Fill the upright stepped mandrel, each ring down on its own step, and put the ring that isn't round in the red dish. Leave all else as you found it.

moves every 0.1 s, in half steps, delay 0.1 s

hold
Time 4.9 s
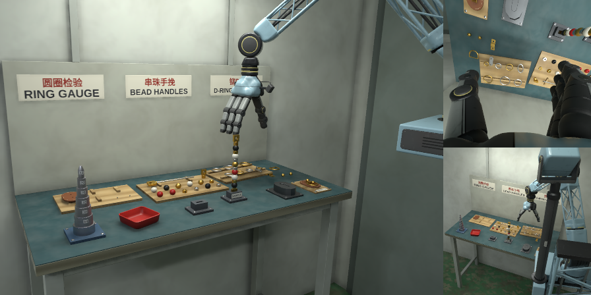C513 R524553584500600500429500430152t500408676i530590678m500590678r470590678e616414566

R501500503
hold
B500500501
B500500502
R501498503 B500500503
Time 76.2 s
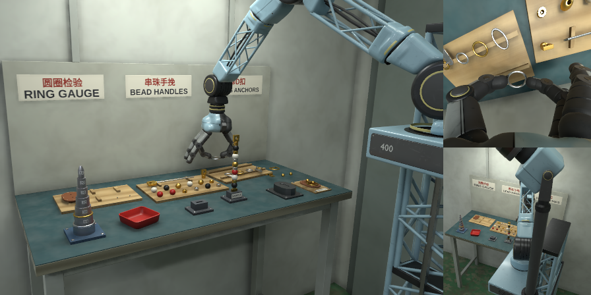C513 R497586605499600500403499476034t500470658i530607670m500527660r470607670e555441543

R468404445502492501500
R462414432503492499500t500503499i500499501r500499500
R453428422504492501500
R449438414504490501500
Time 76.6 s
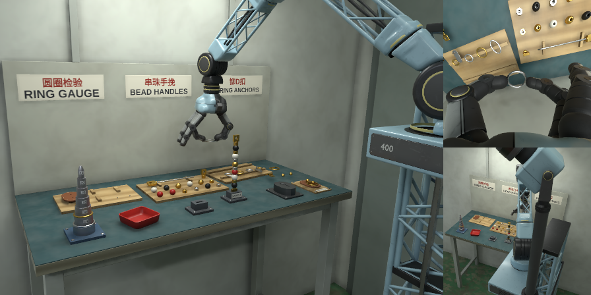C513 R490568594498600502404499471034t500470658i530606670m500527660r470606671e558429532

R447452409504490501500
R444460406504490501500
R441470402504492501500
R444476401504490501500
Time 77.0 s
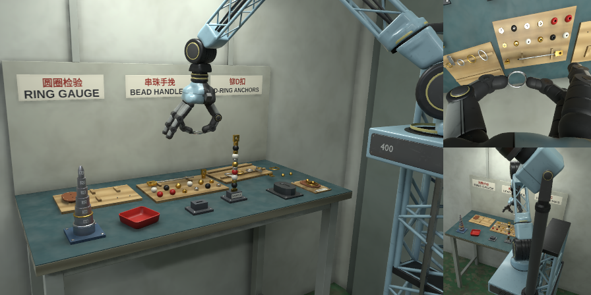C513 R479558576497600505407499464034t500470658i530606671m500527660r470605671e558422519

R442484399504490501500e481494437
R441490398504490501500
R441494398504492501500
R442494401504490501500
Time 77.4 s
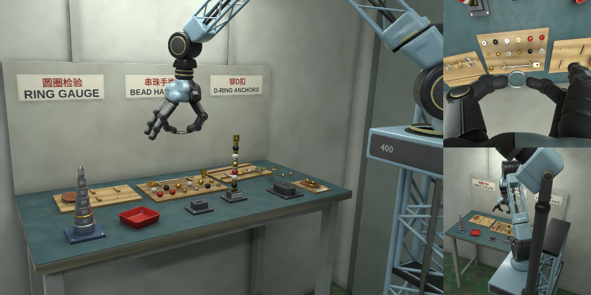C513 R467555556495600508409499458033t500470658i530606671m500527660r470606671e554420507

R442496401504490501500
R441496398503490503500
R441496398503490503500
R442496401503490503500
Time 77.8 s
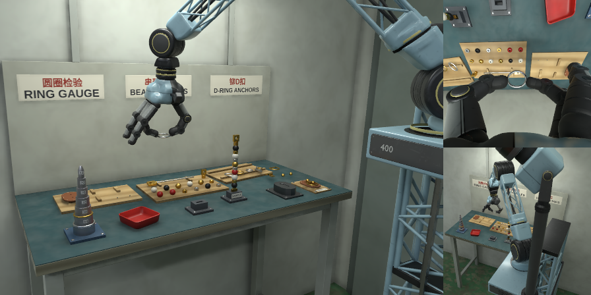C513 R455554535493599510412499452033t500470658i530606671m500527660r470606671e550421496

R442496401506490502500
R440496400505490504500
R441498398503490503500
R442498401503492503500
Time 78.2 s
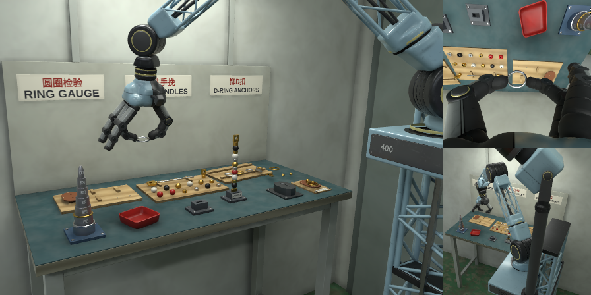C513 R442554515491599513416499446033t500470658i530606671m500527660r470606671e545424485

R440498400504492501500
R441500398506490502500
R441500398503490503500
R442502401503492503500
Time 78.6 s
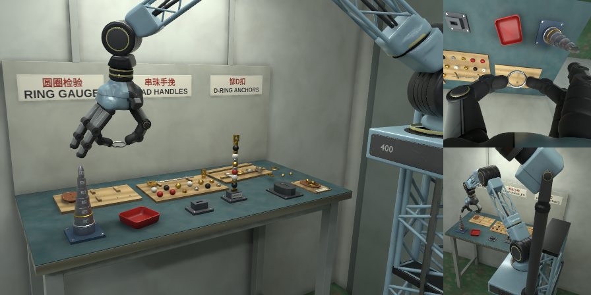C513 R430553495489598515419500441033t500470658i530606671m500527660r470606671e540429475

R445504408503494503500
R451508415
R460508431502496501500
R467510447
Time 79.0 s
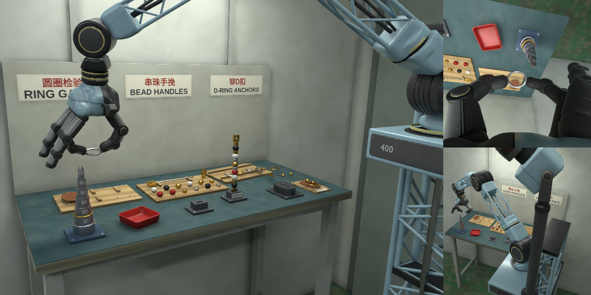C513 R420554477487598516421500438033t500470658i530606671m500527660r470606670e534437466

R479514466
R487512478
R495506492
hold
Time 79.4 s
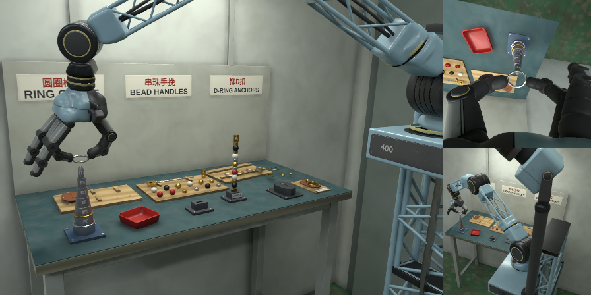C513 R415557470487598517422501437033t500470658i530606671m500527660r470606670e531443462

hold
hold
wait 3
R502518501
R503540499
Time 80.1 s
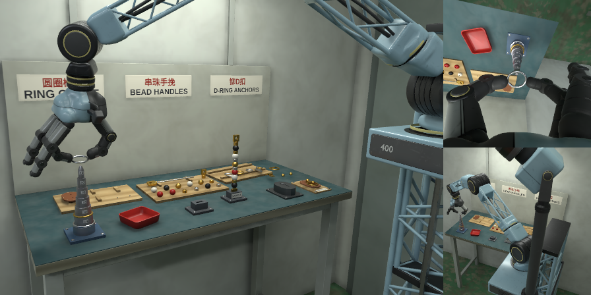C513 R415557470487598516422500437033t500470658i530606671m500527660r470606670e531443461

R503566499
R501576498
R502574501
R502562501
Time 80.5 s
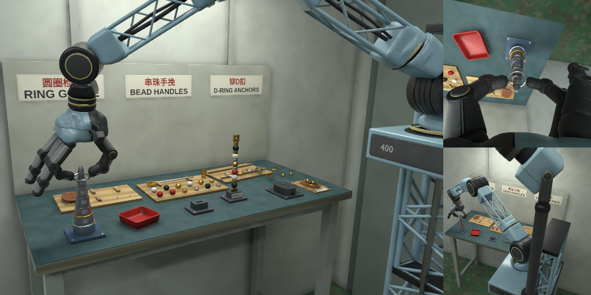C513 R416570470487598516422500437033t500470658i530606671m500527660r470606670e528448461

R503544499
R501528498
R501512498
hold
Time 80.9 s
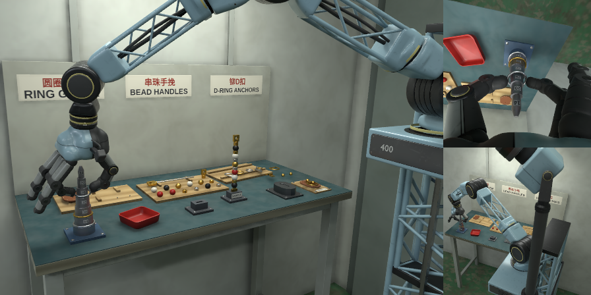C513 R416578470487598517422500437033t500470658i530606671m500527660r470606670e525453460

hold
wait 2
R500502500
R500508500
R500510500
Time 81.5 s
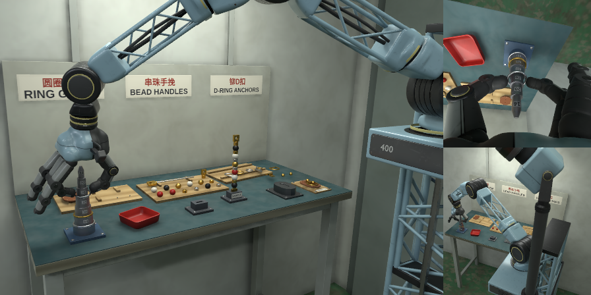C513 R416578470487598516422500437033t500470658i530606671m500527660r470606670e525453460

R497510503
R496506505
R496508505496500499500
R499508504493500495500t500502500m500495497
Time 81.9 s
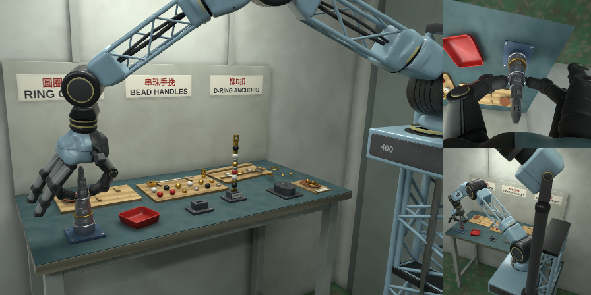C513 R416580470487598516422500437033t500470658i530606671m500527660r470606670e524454461

R499510502490500492500
R501512498490500492500
R501512498491500495500
R501510498493500495500
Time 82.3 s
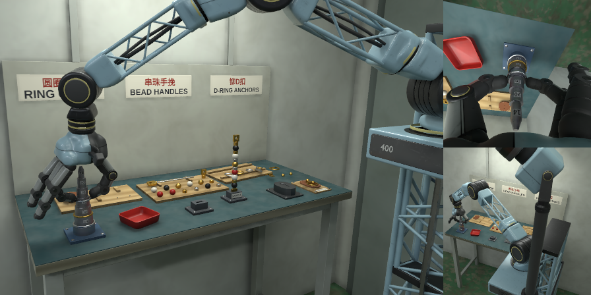C513 R415583470491599511422500437033t500470658i530606671m500526659r470606670e522457465

R501512498495500496500
R502514501495500496500
R502512501495500496500m500497499
hold
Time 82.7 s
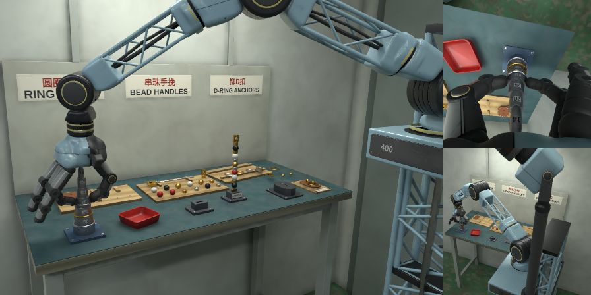C513 R415585470494600507422500437033t500470658i530606671m500526659r470606670e521460467

R501504498
hold
hold
Rm500497499
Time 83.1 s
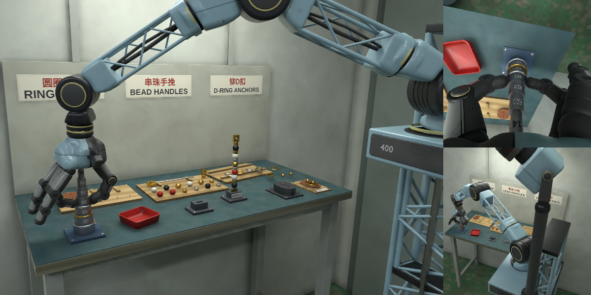C513 R416586470495600506422500437033t500470658i530606671m500526659r470606670e520461468

Rt500501500m500499500
Rt500499500m500501500
hold
Rt500498500m500501500
Rm500501500
